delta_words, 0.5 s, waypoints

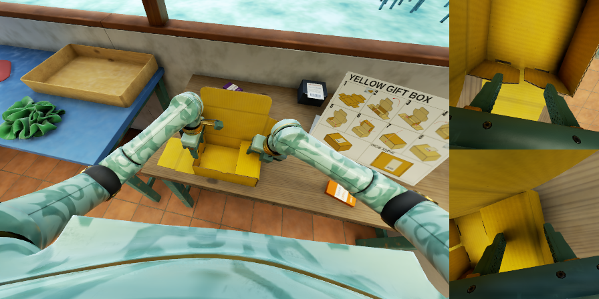R 123 531 302, -19 94 30, 94 26 -23, 58. L -102 530 331, 1 100 0, -21 0 -98, 63. Base. Head 6 59. Camera 619, 0 85 52, 100 0 0

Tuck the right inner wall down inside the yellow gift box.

R left 4 down 16 away 6 tipaway 1 tipright 10 close 1 L left 1 down 7 near 1 tipaway 0 open 1 B500500500
